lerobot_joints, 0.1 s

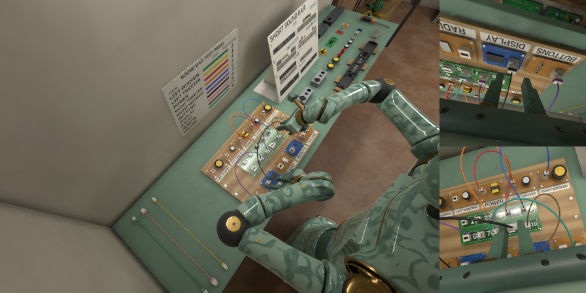R joints 104 30 -78 111 100 -110 104, 577 -82 170, 50 8 -86, 16 -99 0, 17. L joints 104 25 -96 137 103 -129 167, 436 87 87, 53 8 -85, -17 98 -1, 32. Torso joints 198. Base. Camera 357 392 869, 40 -28 -87, -66 -75 -6
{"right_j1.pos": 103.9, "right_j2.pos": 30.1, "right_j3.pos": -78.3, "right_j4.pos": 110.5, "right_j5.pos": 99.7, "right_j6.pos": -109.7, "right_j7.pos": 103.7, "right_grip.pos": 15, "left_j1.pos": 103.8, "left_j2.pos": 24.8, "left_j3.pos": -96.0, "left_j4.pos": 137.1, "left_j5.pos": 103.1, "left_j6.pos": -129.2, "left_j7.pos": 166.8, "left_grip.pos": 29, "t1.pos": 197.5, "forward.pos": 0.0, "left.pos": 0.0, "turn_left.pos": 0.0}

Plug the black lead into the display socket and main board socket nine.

{"right_j1.pos": 103.9, "right_j2.pos": 30.0, "right_j3.pos": -78.4, "right_j4.pos": 110.5, "right_j5.pos": 99.6, "right_j6.pos": -109.7, "right_j7.pos": 103.8, "right_grip.pos": 0, "left_j1.pos": 109.3, "left_j2.pos": 26.5, "left_j3.pos": -91.1, "left_j4.pos": 138.0, "left_j5.pos": 112.1, "left_j6.pos": -130.3, "left_j7.pos": 161.4, "left_grip.pos": 25, "t1.pos": 197.5, "forward.pos": -0.1, "left.pos": 0.1, "turn_left.pos": 0.0}
